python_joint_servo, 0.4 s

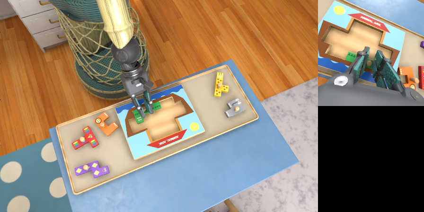R joints 156 -7 -7 126 -41 2 55, 707 -280 900, 52 -15 -84, -26 -97 1, 19. Torso joints 482. Camera 960 -483 1694, -26 29 -92, 68 73 4
arm.servo_j([2.715, -0.118, -0.124, 2.196, -0.713, 0.029, 0.956])
arm.gripper.move(0.019)
torso.move(0.482)

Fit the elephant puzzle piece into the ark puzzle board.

arm.servo_j([2.722, -0.111, -0.119, 2.196, -0.715, 0.017, 0.954])
arm.gripper.move(0.029)
